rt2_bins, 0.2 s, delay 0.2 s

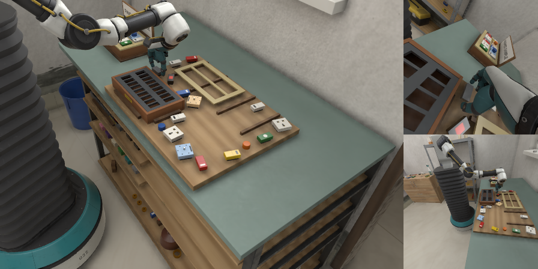R 490 -336 47, 0 0 -100, 30 96 0, 36, tips 15 12 124, 15 81 125, 6 44 74, -10 40 66, -22 39 59. Base. Camera -371 -1087 743, 63 39 -67, 56 -83 4

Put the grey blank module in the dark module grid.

0 128 128 128 128 128 128 175 128 132 128 128 124 128 128 128 128 128 128 128 128 128 128 128 128 128
